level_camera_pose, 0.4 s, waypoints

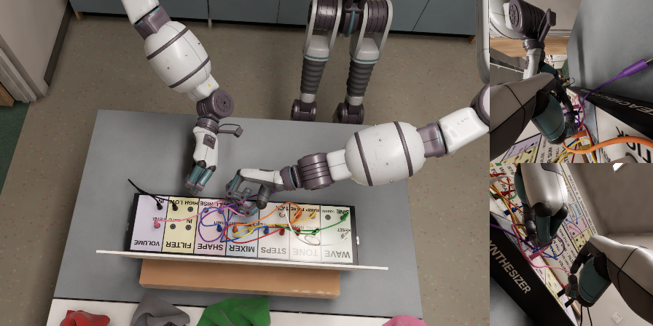R -122 1075 427, -46 57 -68, 17 -70 -70, 0, tips 24 46 133, 27 71 135, 8 54 93. L -1 1102 384, -56 54 -63, 76 4 -65, 0, tips 24 -43 134, 28 -68 137, 9 -56 79. Base. Camera 1194, 2 90 43, 100 -3 0
R469769357454557432517430430000t500500500i500500500m500500500 L500776346444554437576504435000t500500500i500500500m500500500 B500500500

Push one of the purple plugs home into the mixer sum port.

L500777346444554437576504435000t501493497i501507496m500500499
